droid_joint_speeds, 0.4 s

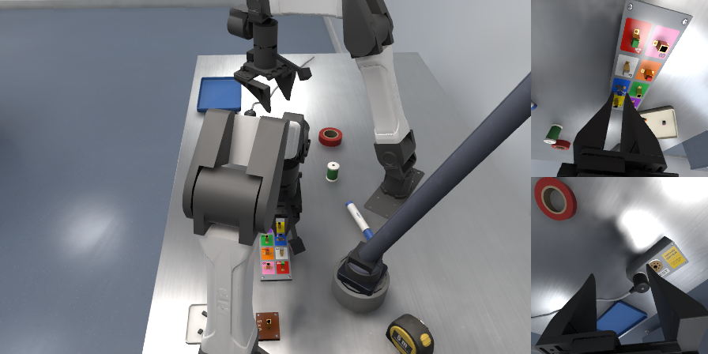R joints 0 24 76 79 90 3, 398 -294 116, 0 0 -100, 5 100 0, 75. L joints 68 12 112 42 94 17, 183 -7 31, 16 -20 -97, 78 63 0, 17. Camera -146 482 687, 45 -60 -66, -80 -60 0

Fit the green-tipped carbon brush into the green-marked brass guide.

[0.00, 0.00, 0.00, 0.00, 0.00, 0.00, 0.00, 0.00, 0.00, -0.02, 0.05, 0.00, 0.00, 0.77]
